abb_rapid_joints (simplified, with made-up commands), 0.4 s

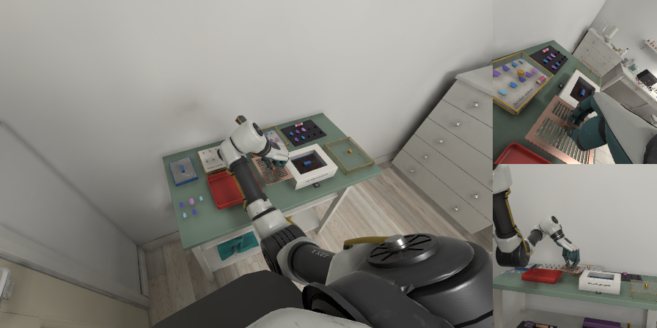R joints 24 2 83 -37 -103 84, 473 -354 88, 3 -1 -100, -7 -100 1, 5, tips 15 37 123, 24 57 126, 6 56 125, -11 42 56, -22 42 51. Torso joints 393. Base. Camera 67 -39 691, 57 -30 -77, -45 -89 0
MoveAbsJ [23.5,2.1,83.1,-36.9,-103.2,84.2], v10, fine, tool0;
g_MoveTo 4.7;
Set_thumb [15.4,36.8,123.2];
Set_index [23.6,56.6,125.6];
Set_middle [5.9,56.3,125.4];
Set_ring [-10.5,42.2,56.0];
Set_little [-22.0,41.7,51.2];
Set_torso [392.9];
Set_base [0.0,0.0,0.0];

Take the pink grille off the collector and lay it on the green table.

MoveAbsJ [21.3,1.6,82.1,-38.8,-98.8,86.8], v40, fine, tool0;
g_MoveTo 0.0;
Set_thumb [24.6,87.8,83.1];
Set_index [17.0,25.6,107.1];
Set_middle [4.0,26.7,105.0];
Set_ring [-10.3,42.1,56.0];
Set_little [-21.4,41.3,51.6];
